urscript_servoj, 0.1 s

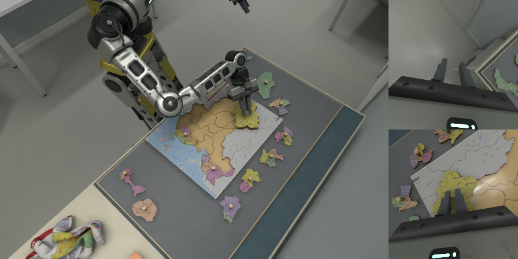R joints 56 20 -67 90 -157 103 94, 536 -142 49, 44 -37 -82, -65 -76 0, 12. L joints -7 52 12 139 -143 96 45, 379 361 124, 55 18 -82, 31 -95 0, 30. Torso joints 408. Base. Camera 564 -756 917, -19 47 -86, 93 36 -1
servoj([0.9767, 0.3494, -1.1665, 1.5700, -2.7450, 1.8048, 1.6477]) # right
rq_move(228) # right
servoj([-0.1135, 0.9057, 0.2036, 2.4256, -2.4931, 1.6806, 0.7907]) # left
rq_move(186) # left
set_torso([0.408])
set_base([0.000, 0.000, 0.0000])

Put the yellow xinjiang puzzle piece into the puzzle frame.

servoj([0.9808, 0.3554, -1.1767, 1.5675, -2.7376, 1.7951, 1.6528]) # right
rq_move(255) # right
servoj([-0.1149, 0.9050, 0.2031, 2.4255, -2.4945, 1.6794, 0.7905]) # left
set_base([0.000, 0.000, -0.0002])
